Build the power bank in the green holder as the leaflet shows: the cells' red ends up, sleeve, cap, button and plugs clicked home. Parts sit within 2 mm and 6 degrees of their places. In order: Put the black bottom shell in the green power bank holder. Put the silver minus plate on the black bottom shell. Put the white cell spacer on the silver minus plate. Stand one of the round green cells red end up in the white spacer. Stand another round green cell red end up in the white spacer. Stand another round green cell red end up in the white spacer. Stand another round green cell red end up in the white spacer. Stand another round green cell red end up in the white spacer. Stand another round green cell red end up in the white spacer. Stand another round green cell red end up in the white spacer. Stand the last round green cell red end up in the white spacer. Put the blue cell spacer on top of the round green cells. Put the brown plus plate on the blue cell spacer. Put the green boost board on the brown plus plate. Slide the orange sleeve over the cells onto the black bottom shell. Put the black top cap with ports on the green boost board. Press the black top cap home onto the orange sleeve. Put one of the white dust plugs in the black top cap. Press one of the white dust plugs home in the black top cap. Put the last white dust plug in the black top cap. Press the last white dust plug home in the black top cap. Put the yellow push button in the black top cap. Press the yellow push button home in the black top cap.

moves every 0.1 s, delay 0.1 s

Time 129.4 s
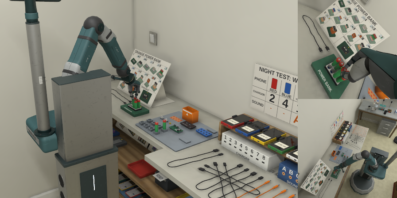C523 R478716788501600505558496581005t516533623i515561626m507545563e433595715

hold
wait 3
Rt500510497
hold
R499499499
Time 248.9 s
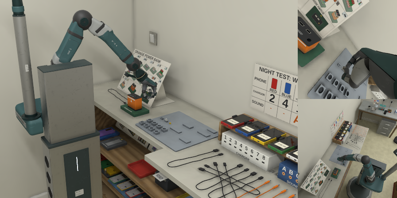C523 R500707758503598479582510557000t518538606i519553608m507545562e417591729

B555500501
B558500501
B555500500
B547500500
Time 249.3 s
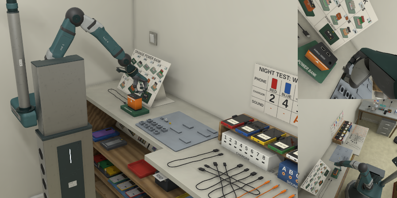C523 R488707776503598478582510557000t518538606i519553608m507545562e405591748

B535500500
B520500500
hold
hold
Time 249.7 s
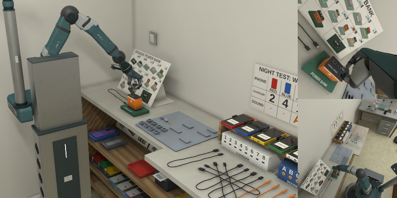C523 R479707789503598478582510557000t518538606i519553608m507545562e397591761

hold
hold
hold
hold
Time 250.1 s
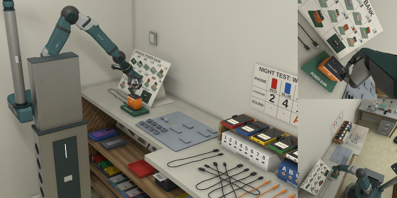C523 R479707789503598478582510557000t518538606i519553608m507545562e397591761

R499501502502501497500
R497502505504502494500
R495503507506503492500
R494504509508503490500
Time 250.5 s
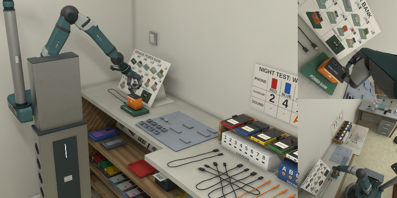C523 R479708791508598482583503556000t518538606i519553608m507545562e396590761

R494504510509503490500
R495505509509503490500
R496510506507502493500
R497514504504501496500
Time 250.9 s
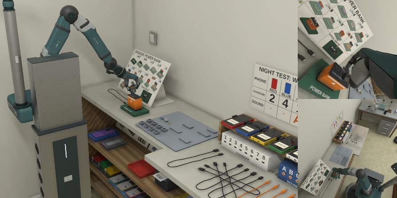C523 R477709794520598493585486551000t518538606i519553608m507545562e395590762

R499510502t501504498i501497499
R500504501501500499500
hold
hold
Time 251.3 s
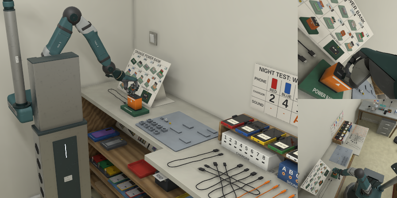C523 R477713795524597496585481550000t518538606i519553608m507545562e398592764

R501500501499499501500
R503501503498498502500
R503502504497498502500
R502502503498498501500
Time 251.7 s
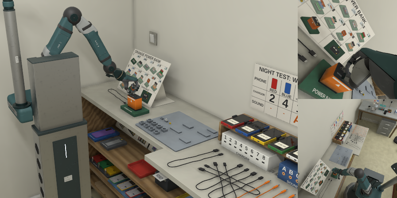C523 R478714796523597494584483551000t518538606i520553608m507545562e399592764

R501501501499499501500
hold
hold
R500500501500500499500
hold
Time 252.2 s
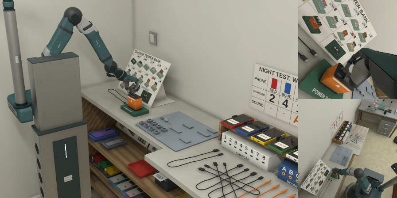C523 R478714797522597493584485553000t518538606i520553608m507545562e399593764

R500501500501500499500
R500502500
R500503500
R500503500
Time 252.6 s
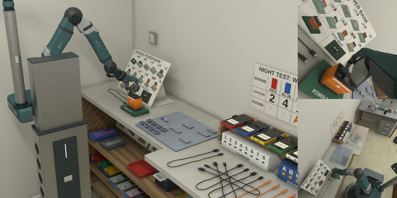C523 R478714797523597494583484553000t518538606i520553608m507545562e400593765

R500502500500500500500
hold
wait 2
Rt500501500i500499500
Rt500499500i500501500
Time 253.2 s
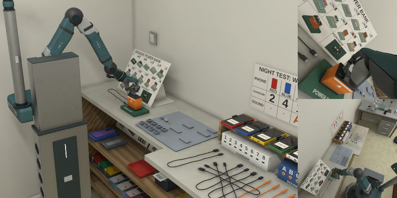C523 R478715797523597494583484553000t518538606i520553608m507545562e401593765

Rt500496500i500503500
Rt500495500i500505499
Rt500493500i499509499m500499505
Rt500497501i499507500m500498507
